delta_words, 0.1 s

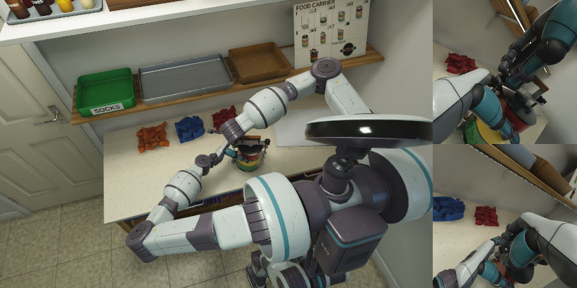R 64 1015 745, 1 100 0, 31 -1 95, 18, tips 16 40 153, 35 76 154, 9 82 155. L 126 1102 744, 97 26 -1, -1 0 -100, 119, tips 22 9 153, 30 -131 153, 5 -129 155. Base. Camera 2036, -2 81 58, 100 2 0

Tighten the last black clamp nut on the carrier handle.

R right 1 near 2 cw 1 open 1t501499500i499500500m500500500 L left 1 tipaway 0 open 1t500500500i500500499m500499500
